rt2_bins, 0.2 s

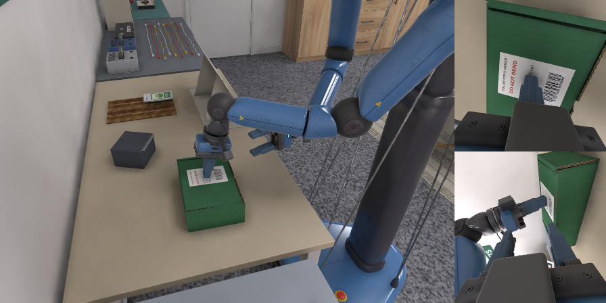R 403 -55 940, 97 21 -10, -10 -2 -99, 56. L 560 -28 886, 21 -7 -98, -98 4 -21, 0. Base. Camera 688 701 1492, -21 -78 -58, -96 26 -1

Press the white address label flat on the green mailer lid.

0 128 128 128 128 128 128 102 120 129 138 128 128 128 255 128 128 128
